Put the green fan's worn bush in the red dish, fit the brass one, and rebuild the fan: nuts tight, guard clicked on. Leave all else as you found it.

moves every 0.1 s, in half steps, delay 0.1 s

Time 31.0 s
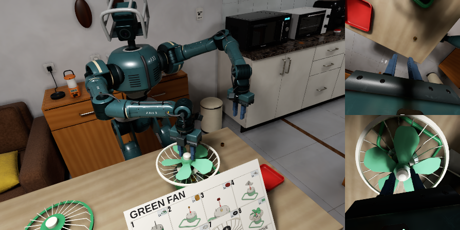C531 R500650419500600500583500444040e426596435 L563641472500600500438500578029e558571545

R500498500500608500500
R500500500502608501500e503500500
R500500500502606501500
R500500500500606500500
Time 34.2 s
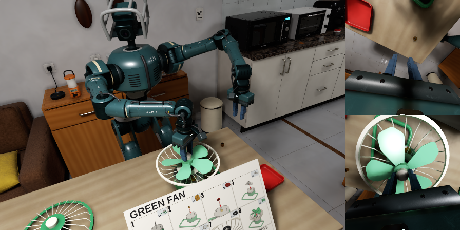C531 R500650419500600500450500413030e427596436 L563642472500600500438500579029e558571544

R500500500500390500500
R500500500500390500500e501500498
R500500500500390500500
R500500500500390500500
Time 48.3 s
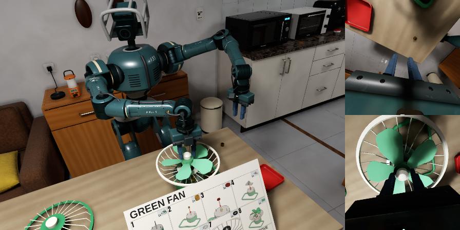C531 R500650419500600500599500516040e427596435 L563641472500600500438500578029e558571544

R500500500500606500500 Le502504501
R500500500500606500500
R500502500502606501500e501498498
R500500500502608501500
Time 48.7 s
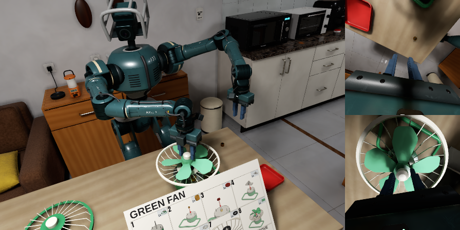C531 R500650419500600500581500441040e426596435 L563642472500600500438500579029e558571545

R500500500500608500500
R500500500500606500500e497500498
R498500499500606500500
R500500500500606500500
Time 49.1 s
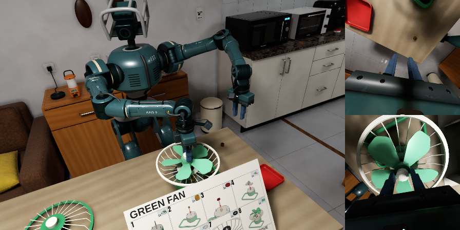C531 R500650419500600500514500401040e427596435 L563642472500600500438500578029e558571544

R500500500500606500500e500496500 Le498500499
R500500500500606500500
R500498500501606498500
R500500500503606500500e500498500 Le500500500
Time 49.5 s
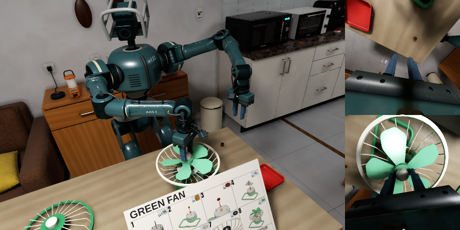C531 R500650419500600500439500421040e426595435 L563642472500600500438500578029e558571544

R500500500502606501500
R502500501500606500500
R500500500500606500500
R500500500500608500500e500496500 Le500502500
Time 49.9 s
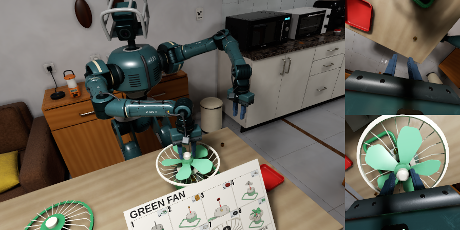C531 R500650419500600500401500488040e427595435 L563641472500600500438500578029e558571544

R500500500500608500500
R500500500500598500460
R500500500500560500500
R500500500500512500500
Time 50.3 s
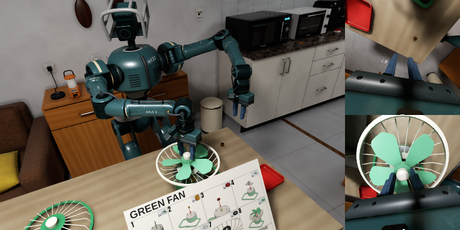C531 R500650419500600500418500558034e426595435 L563641472500600500438500578029e558571545

R500500500500456500500
R500500500500412500500e500498500
R500500500500394500500
R500500500500390500500
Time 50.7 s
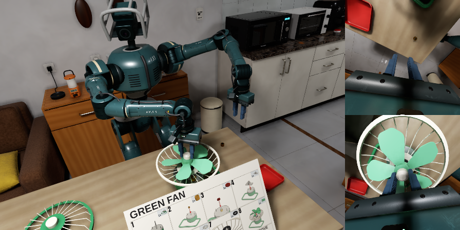C531 R500650419500600500402500521030e426596435 L563641472500600500438500578029e558571545

R500500500500390500500e500496500 Le498500499
R500500500500390500500
R500500500500390500500
R500500500500392500500
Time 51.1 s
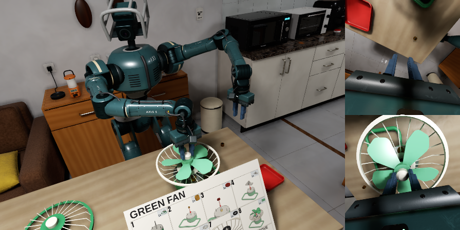C531 R500650419500600500418500443030e427595435 L563642472500600500438500578029e558571544

R500500500500392500500e498498499
R500500500500390500500 Le502504501
R500500500500390500500
R500500500500392500500e497500500
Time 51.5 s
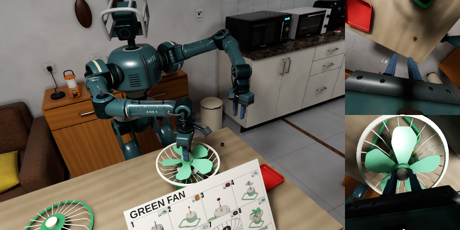C531 R500650419500600500485500401030e427595436 L563642472500600500438500579029e558571544

R500500500500390497500
R500500500501390498500
R500500500500390500500e500498500
R500500500498390499500
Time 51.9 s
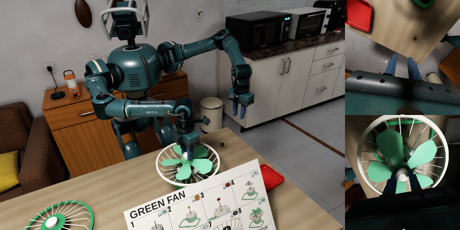C531 R500650419500600500562500421030e427596436 L563641472500600500438500578029e558571544

R500500500498392499500
R500500500500392500500
R501498498498390499500e500496500 Le498500499
R501498498498390499500 Le500508500
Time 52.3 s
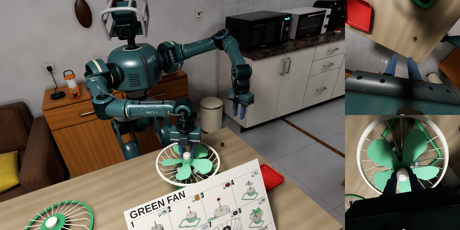C531 R500650419500600500600500491030e427596436 L563641472500600500438500578029e558571544

R501496498498390499500
R501496498500390497500e498496499
R500496500500392500500
R500496500500400500500
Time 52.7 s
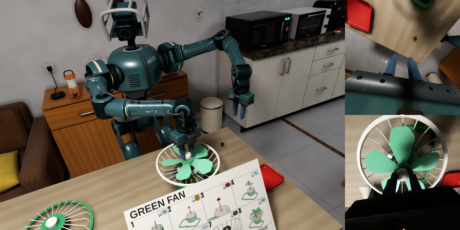C531 R500649419500600500574500567030e426595435 L563641472500600500438500578029e558571545

R500500500500436500500
R500500500500476500500
hold
hold
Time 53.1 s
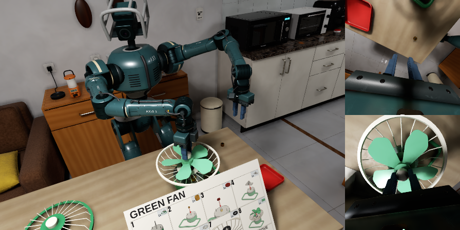C531 R500649419500600500544500590030e427595435 L563641472500600500438500578029e558571545

R500486500
R498474506500502500500
R492474537500516500500
R483480570500530500500e473486489
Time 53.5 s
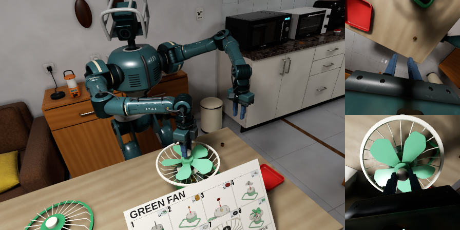C531 R500645421500600500546500589030e426594435 L563641472500600500438500578029e558571545

R478492590500538500500e466490489
R477504594502538501500e473496492
R477514594503538500500
R477520594502538501500
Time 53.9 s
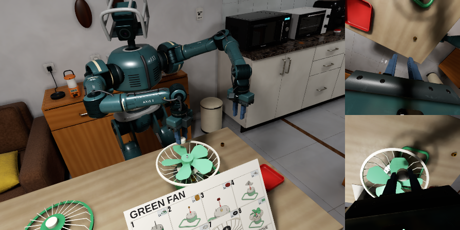C531 R494645442500600500570500571030e419593433 L563642472500600500438500578029e558572545

R477526591502538501500
R478532590502538501500
R481540586502540501500
R482548582500538500500
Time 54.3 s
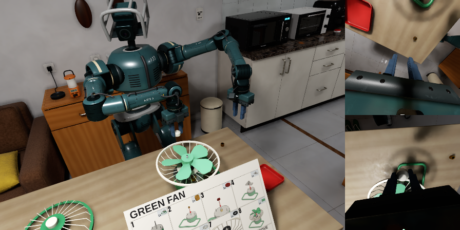C531 R490650459500600500586500551030e419595433 L563641472500600500438500578029e558572545

R482560575500538500500e512528504
R485570562500538500500e515532507
R490580545502538501500e514542508
R492586529503536500500e508548509
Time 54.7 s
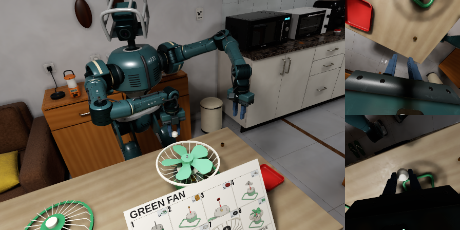C531 R486664474500600500597500525030e422601434 L563641472500600500438500578029e558571545

R496578515501524498500
R499564504
R500558500
R500554497
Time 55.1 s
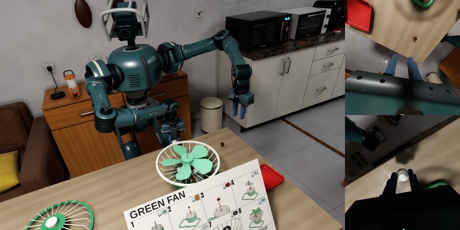C531 R486680477500600501599500511030e424611436 L563641472500600500438500578029e558571545

R500542497
R498528499
R500514500
hold
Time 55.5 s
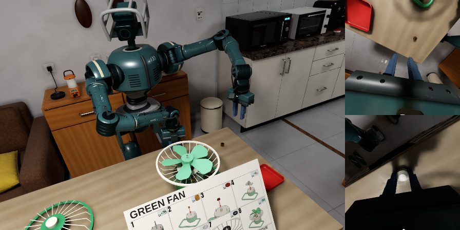C531 R486688477500600501599500511030e423616437 L563641472500600500438500578029e558571545

hold
R500502500
R502500501500500500510
hold
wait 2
